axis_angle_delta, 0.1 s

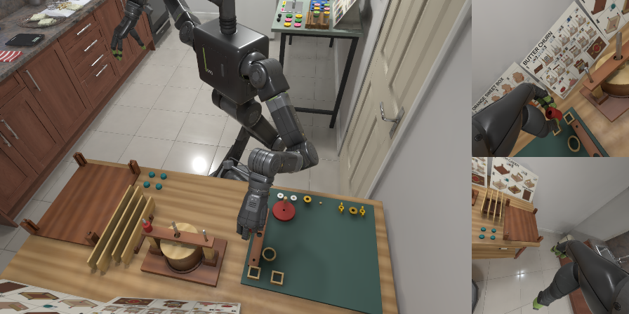R 271 -317 437, 0 0 -100, 100 0 0, 96, tips 15 -12 123, 21 106 124, 4 106 125, -13 107 122, -28 104 102. L 409 546 244, -1 1 -100, -89 -45 0, 17, tips 15 -30 124, 24 -63 125, 6 -62 125, -10 -42 56, -22 -42 51. Base. Camera 696 861 1042, -42 -52 -74, -74 67 -4

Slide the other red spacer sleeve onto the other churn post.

right position: 0.0 0.0 0.0; rotation: 0.41 0.91 0.10 0.1
left position: 4.0 -3.5 2.7; rotation: -0.19 -0.30 -0.94 2.1; gripper: 0.3; thumb: 0.2 -1.4 -0.4; index: -0.1 0.9 -0.3; middle: 0.0 0.5 -0.2; ring: 0.0 0.0 0.0; little: 0.0 0.0 0.0
base: 0.0 0.0 0.0
